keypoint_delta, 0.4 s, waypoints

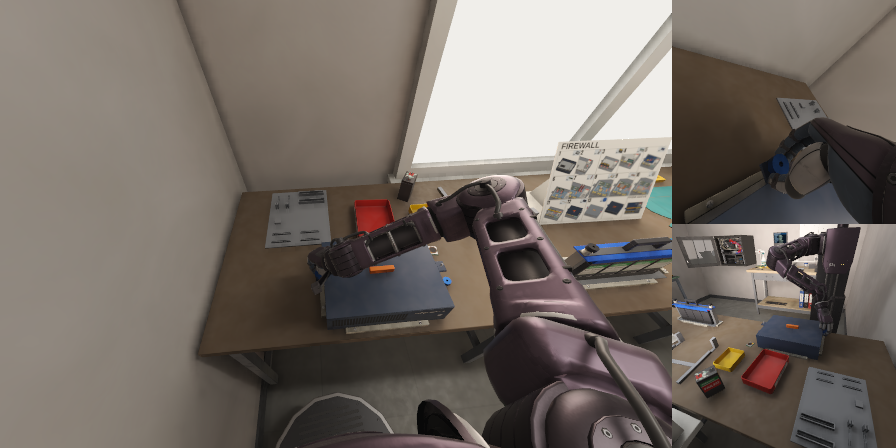R -46 570 327, 0 100 -1, -62 1 78, 18, tips 12 24 104, 19 55 105, 5 54 105, -8 33 53, -18 33 48. Base. Head -12 48. Camera 670, 0 74 67, 100 0 0

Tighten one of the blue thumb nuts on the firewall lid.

R499501499470499507528499492t502514496i500492498m499492497r499500497l500500497 B500500500
